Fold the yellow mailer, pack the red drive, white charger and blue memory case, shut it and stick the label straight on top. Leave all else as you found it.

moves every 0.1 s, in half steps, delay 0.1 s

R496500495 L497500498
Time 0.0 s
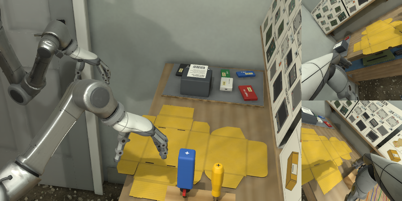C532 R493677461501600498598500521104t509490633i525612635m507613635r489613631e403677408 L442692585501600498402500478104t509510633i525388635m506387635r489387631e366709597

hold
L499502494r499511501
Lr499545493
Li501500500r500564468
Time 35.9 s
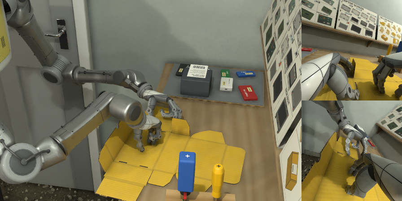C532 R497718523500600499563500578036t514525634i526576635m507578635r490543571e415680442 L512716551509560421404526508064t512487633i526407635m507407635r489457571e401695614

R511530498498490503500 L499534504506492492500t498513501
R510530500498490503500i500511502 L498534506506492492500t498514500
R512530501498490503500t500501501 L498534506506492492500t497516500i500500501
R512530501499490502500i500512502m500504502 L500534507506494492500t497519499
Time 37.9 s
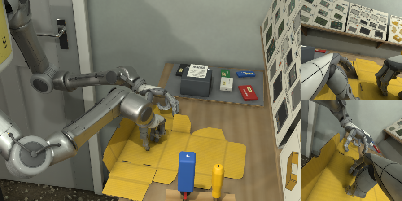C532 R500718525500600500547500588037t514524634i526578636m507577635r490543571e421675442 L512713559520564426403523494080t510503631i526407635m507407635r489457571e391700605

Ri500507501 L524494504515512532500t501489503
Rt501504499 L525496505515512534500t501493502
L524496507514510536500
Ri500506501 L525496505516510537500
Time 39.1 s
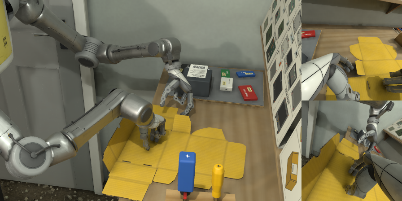C532 R500718525500600500548500588036t514526634i526578635m507577635r490543571e421675442 L521710565458574448411457511070t512492634i526406635m507407635r489457571e436676616

Rt500501501 L496534502502502501500
L489526502
L486514503
Ri499504501 L487510501
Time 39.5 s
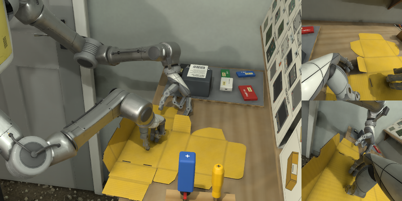C532 R500718525500600500547500588035t514526634i526578636m507577636r490543571e421675442 L519714566457574448411456511069t512492634i526406635m507407635r489457571e435677616

L490508500502498501500
Ri499503501 L492508502501494503500
Rm500499500 L489508502501492503500m499499501
L486508503499490502500
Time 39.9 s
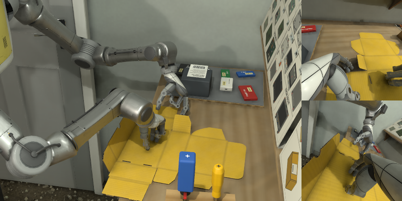C532 R500718525500600500547500588035t514526635i526577636m507577636r490543571e421675442 L517714567459574447411456508069t512492634i526406635m507407635r489457571e432679617

Rt500500499 L486508503502490501500m499499501
L486510503501490503500m498501500
L487512501501492503500
Ri499503500m501500500 L492512502m497505500
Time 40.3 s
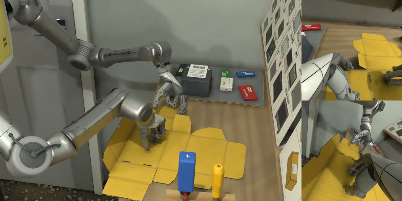C532 R500718525500600500547499588035t514525634i526577636m507576635r490543571e421675442 L514713567463574444410457503072t512492634i526406635m509401635r489457571e428681619

Lm496507500
Rt500500501 Lm495510500
R501530491 Lm495511500
Lm495512499
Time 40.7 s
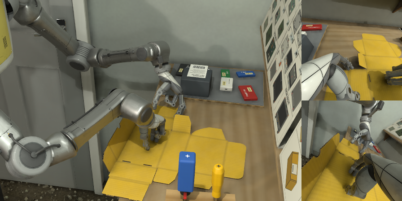C532 R500718525500600500547500588036t514525634i525578635m507577635r490543571e421675442 L514713567464574443409458502073t512492634i526406635m509400635r489457571e426682619

R501526491i500501501m499500500 Lm495513499
R501522491 Lm495513499
R501518491 L496512499m496512499
L491510499
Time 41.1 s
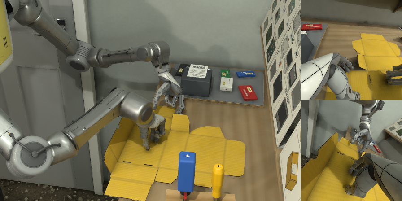C532 R500718525500600500547500588035t514525634i526577635m507576635r490543571e421675442 L514714568464574444410457502069t512492634i526406635m505407635r489457571e426682619

L488508499
R498518492 L488508499m499505500
L488508499
L491508499m500503500
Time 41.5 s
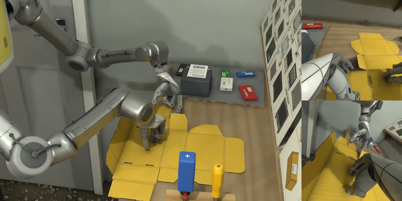C532 R500718525500600500547500588035t514525634i526577636m506576635r490543571e421675442 L512714568464574444410457501068t512492634i526406635m504410635r489457571e425683620

L492508497m500503500
Rt500499500i499501500
Lm500503501
Lm501503501
R500516493 L498508496
R500508493i499500501 L501506496m501502500
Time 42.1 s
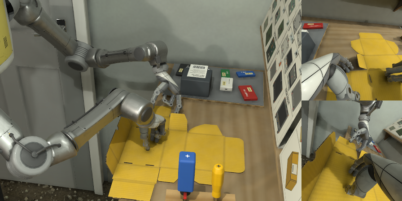C532 R500718525500600500547501588035t514525634i526577635m506576635r490543571e421675442 L512714569464574444410457501069t512492634i526406635m506408635r489457571e424683620

R498500492m501500500 L507502493
R487488487500508500500 L516494491501500503500m500501500
R472480484500516500500 L523486491m500498500
R451484476501528498500i501499499 L523482494499500497500m500497500
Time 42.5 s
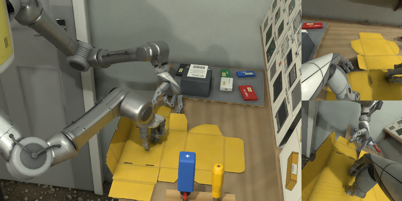C532 R500717524499600499549501587036t514524634i525578636m507576635r490543571e420675441 L513714568463574444410456501068t512492634i526406635m507410635r489457571e426682620

R439496473501534498500 L522486500497500493500
R443508474501530498500 L514492507492498483500m500498500
R460514480502522501500 L507500512491498474500
R478522490502512501500 L503506514489498473500
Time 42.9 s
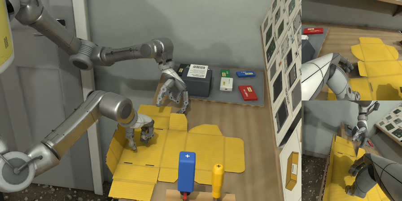C532 R489715519501600500566499575036t514524634i526576635m507576635r490543571e408683436 L518710568467574442408461502069t512492634i526406635m507407635r489457571e428681619

R491528496 L503506514490498476500
R499526497 L502506508492498483500
R501516496500500500500 L501506503495500489500
R499514494498500496500t500501500m499501501
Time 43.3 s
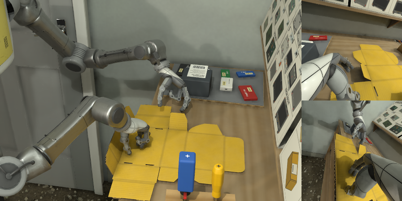C532 R486718519501600501570499572036t514524634i526576635m507576635r490543571e404686437 L520710572481575436403477503070t512492634i526406635m507406635r489457571e420685621

R498514496498500492500
R498514496498500484500t500501500
R495514497497500479500
R493516496496502473500
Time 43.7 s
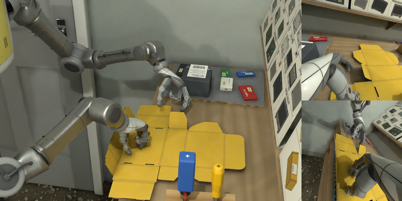C532 R486718519507600499570496572036t514524634i526576635m507576635r490543571e401687437 L520710572482574435402479503070t512492634i526406635m507406635r489457571e419685621

R493518496496502471500t500502500
R495518497496500471500m500502501
R495520497496500471500
R498520496497500472500
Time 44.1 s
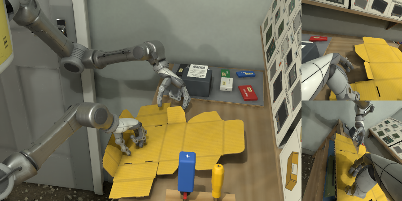C532 R485718519526596495568485572036t514524634i526576635m506576635r490543571e393691437 L520710572482574435402479503070t512492634i526406635m507406635r489457571e419685621

R499520494498500474500
R501520496498500482500t500503500
R503518495498500489500m501502501
Rm501502501
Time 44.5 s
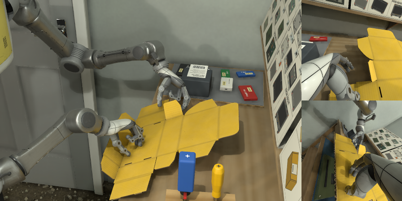C532 R485719519543590493564475572036t514524634i526576635m506576635r490543571e384695439 L519710572482574435402479503070t512492634i526406635m507406635r489457571e419685621

Rt501503499
hold
Rm500503501
hold
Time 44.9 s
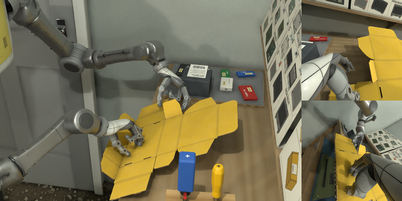C532 R485719519545589492564474572036t514524634i526577635m507576635r490543571e383695439 L520710572482574435402479503070t512492634i526406635m507406635r489457571e419685621

Rt501504500
R506516494 L501506496
hold
hold
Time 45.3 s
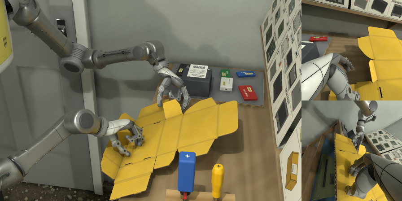C532 R484719519545589492564474572036t514524634i526577635m507576635r490543571e383695439 L519710572482574435402479503070t512492634i526406635m507406635r489457571e419685621

Rt501505500i500500501
Rm501503502
hold
Rm500503501
L501506491
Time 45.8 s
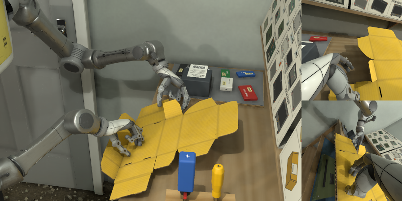C532 R484719519545589492564474572036t514524634i526576636m507577636r490543571e383695439 L519710572482574435402479503070t512492634i526406635m507406635r489457571e419685621

L499510473494498506500
L495514453489498509500e498508489
Ri500501499 L495516443489498509500
Rt501505499 L494516441492500509500
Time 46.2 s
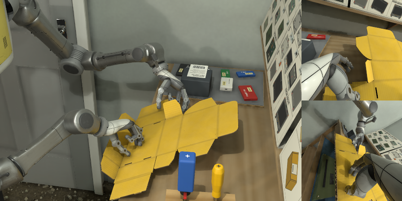C532 R484719519545589493564474572036t514524634i526576636m507577636r490543571e383695439 L518711567481571432403477503070t512492634i526406635m507406635r489457571e419687618

L495514439496500507500
L495512436497500505500
Rm500501500 L493510435
Ri500499500 L494512441500500500500
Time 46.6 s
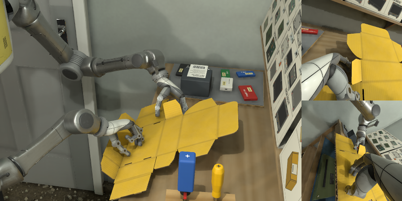C532 R484719519545589492564474573037t514525634i526577635m507578636r490543571e383695439 L517712555478567429404473504070t512492634i526406635m507406635r489457571e420689611

R508516496502500501500 L499514458497500486500
R509516494502500504500 L505516482496500471500
R509514494504500508500 L506514494494498462500
R509514494504500512500i500500501 L505512496493498464500t500499500
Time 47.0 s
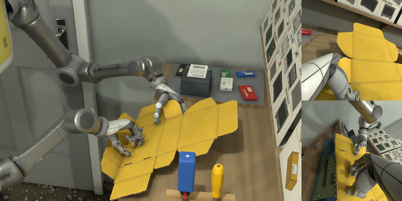C532 R484719519544590492564475572036t514524634i526577635m507578635r490543571e384695439 L517713547484567428402482505070t512493634i526406635m507406635r489457571e417692606

R512514493504500515500t501505500m500500501 L504514498495500468500
R512514493504500519500m500499500 L504516498495500468500
R511514495504500522500m500498500 L504520498496500471500t501496501
R512516496506500523500 L502524497496500471500t501494501i502500500
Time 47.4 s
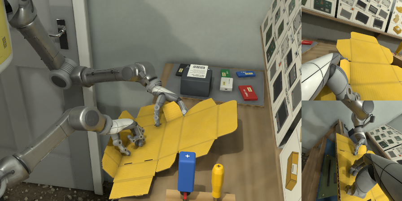C532 R485718519534594494567480572035t515526634i526577636m507578636r490543571e389693438 L518713547499566425400505505073t511495633i524407635m507406635r489457571e410695605

R515516496508500527500 L503526495497500472500t501494501
R513516495508500532500 L503530495499500473500t501494501i503497500
R513510495508500534500t500503500e574472530 L504534493498502474500t501494501i504496500
R517504497506498533500t500502500e575470532 L503532495500502476500i505495500
